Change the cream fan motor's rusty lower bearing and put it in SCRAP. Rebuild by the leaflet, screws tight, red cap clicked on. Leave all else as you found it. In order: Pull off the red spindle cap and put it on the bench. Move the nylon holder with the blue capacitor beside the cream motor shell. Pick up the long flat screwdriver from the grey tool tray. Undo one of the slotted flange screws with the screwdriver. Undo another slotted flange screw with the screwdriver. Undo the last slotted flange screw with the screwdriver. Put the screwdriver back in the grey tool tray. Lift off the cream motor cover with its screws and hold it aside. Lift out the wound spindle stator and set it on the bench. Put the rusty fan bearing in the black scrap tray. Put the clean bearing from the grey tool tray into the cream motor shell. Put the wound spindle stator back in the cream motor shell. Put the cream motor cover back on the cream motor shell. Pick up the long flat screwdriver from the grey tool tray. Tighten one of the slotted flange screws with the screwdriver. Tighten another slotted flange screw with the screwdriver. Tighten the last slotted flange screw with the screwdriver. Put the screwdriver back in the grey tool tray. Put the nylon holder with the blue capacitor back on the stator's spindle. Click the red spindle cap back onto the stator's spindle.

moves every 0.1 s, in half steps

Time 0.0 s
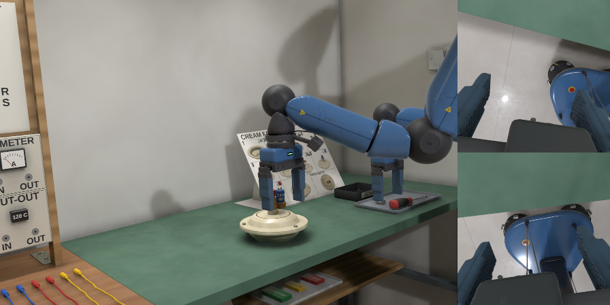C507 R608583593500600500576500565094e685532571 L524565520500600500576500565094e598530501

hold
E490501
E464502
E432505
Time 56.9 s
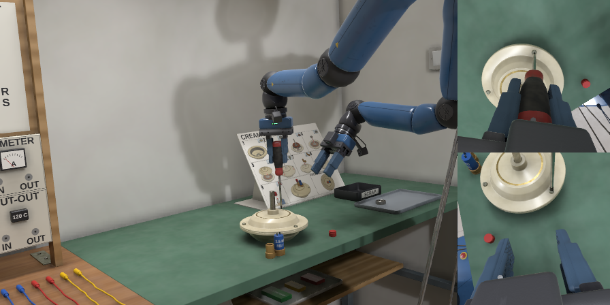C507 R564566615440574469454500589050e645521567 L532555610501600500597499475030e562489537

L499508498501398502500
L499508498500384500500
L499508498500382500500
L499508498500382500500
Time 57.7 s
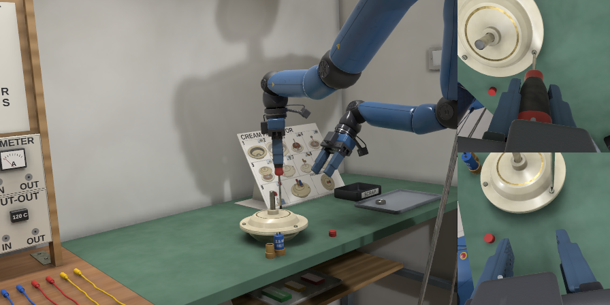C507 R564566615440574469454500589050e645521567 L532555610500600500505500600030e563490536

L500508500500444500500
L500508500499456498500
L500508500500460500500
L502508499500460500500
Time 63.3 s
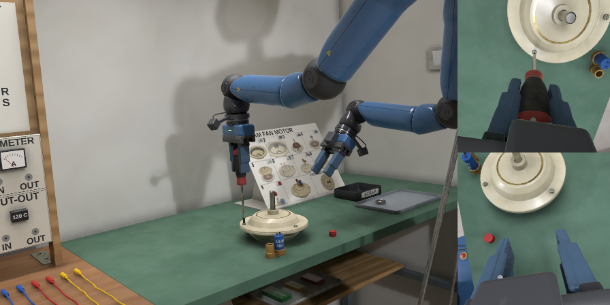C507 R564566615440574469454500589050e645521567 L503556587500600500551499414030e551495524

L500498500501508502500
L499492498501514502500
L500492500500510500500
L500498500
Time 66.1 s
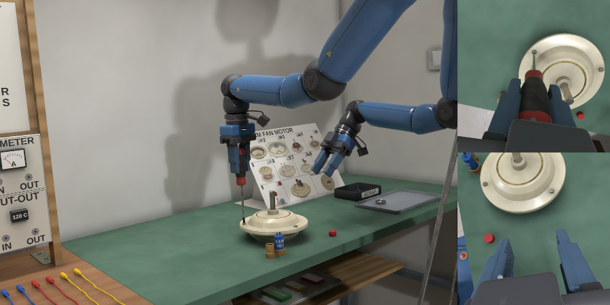C507 R564566615440574469454500589050e645521567 L503556587500600500567500575030e551495523

L502504499498390501500
L501504497500388500500
L501504497500390500500
L501504497500390500500
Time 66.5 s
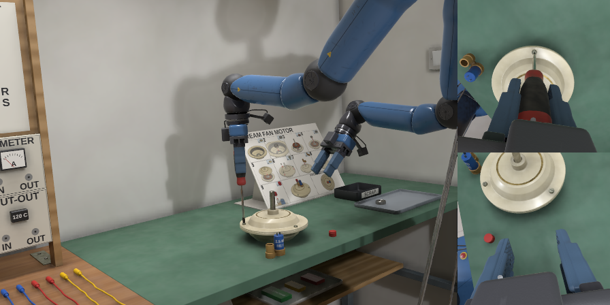C507 R564566615440574469454500589050e645521567 L503556587500600500490500600030e551496523

L501504497500390500500
L501504497500390500500
L502504499500390500500
L502504499500390500500
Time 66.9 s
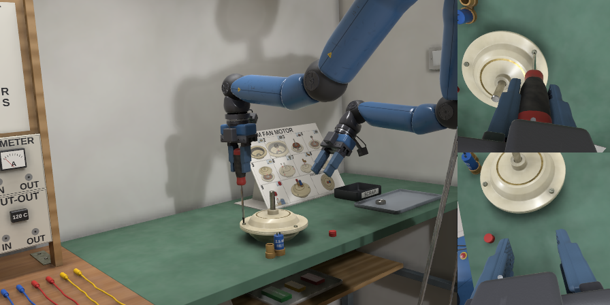C507 R564566615440574469454500589050e645521567 L503556587500600500427500568030e551496523

L500504500500390500500
L500504500499390498500
L500502500500388500500
L502498499500400500500
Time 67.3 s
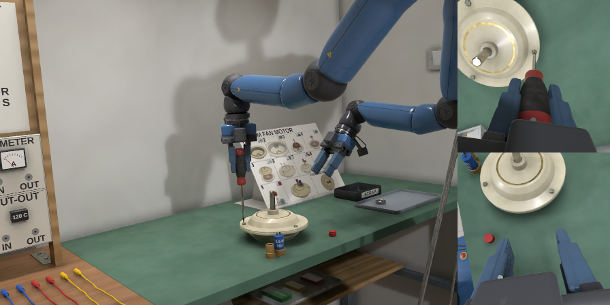C507 R564566615440574469454500589050e645521567 L503556587500600500402500483030e551496523

L502490499500454500500
L500484500500516500500
L500488500500568500500
L500496500500600500500
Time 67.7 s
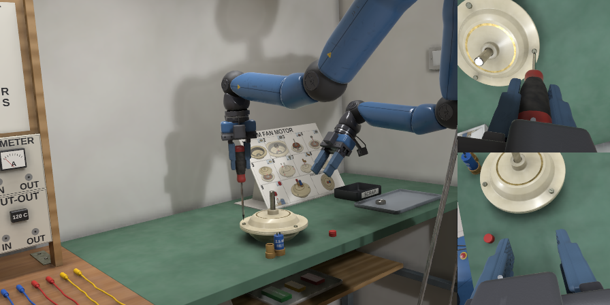C507 R564566615440574469454500589050e645521567 L503554587500600500400500505030e551496523

L499498498500614500500
L499498498500616500500
L499500498500616500500
L500500500500616500500
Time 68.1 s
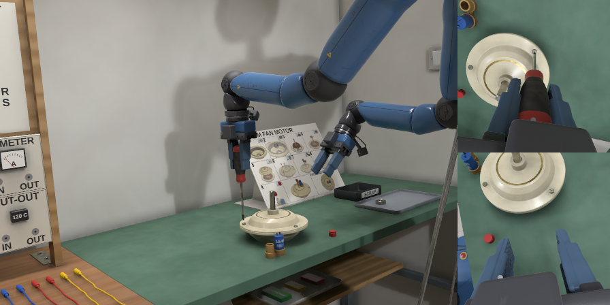C507 R564566615440574469454500589050e645521567 L503554587500600500440500580030e551496523

L500500500500616500500
L500500500500618500500
L500500500500618500500
L498500501500616500500
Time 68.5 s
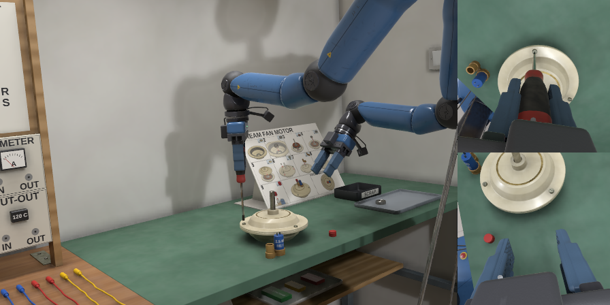C507 R564566615440574469454500589050e645521567 L503554587500600500514500599030e551496523

L498502501500616500500
L500502500500616500500
L501500502500618500500
L501500502500610500500
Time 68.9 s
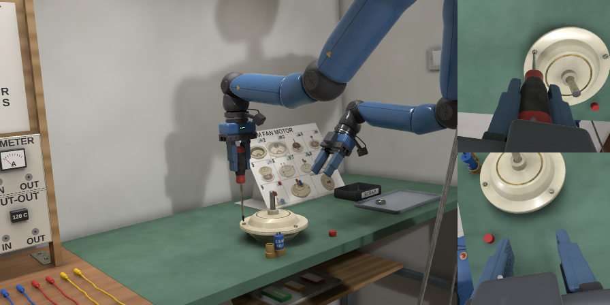C507 R564566615440574469454500589050e645521567 L502555587500600500591500542030e551495523

L502500499500568500500
hold
hold
L500498500500500500500
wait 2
